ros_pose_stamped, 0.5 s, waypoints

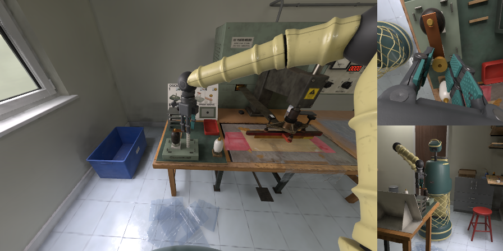R 677 34 190, -1 0 -100, 88 -47 0, 34. Head 3 34. Camera 139 4 571, 82 4 -57, 5 -100 0
pose: {position: {x: 0.6774, y: 0.0337, z: 0.1896}, orientation: {x: -0.857, y: -0.515, z: 0.004, w: 0.000}}
gripper: {position: 0.0345}
head: {pan: 0.052, tilt: 0.601}

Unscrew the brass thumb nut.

pose: {position: {x: 0.6765, y: 0.0344, z: 0.1908}, orientation: {x: -1.000, y: 0.027, z: 0.000, w: -0.002}}
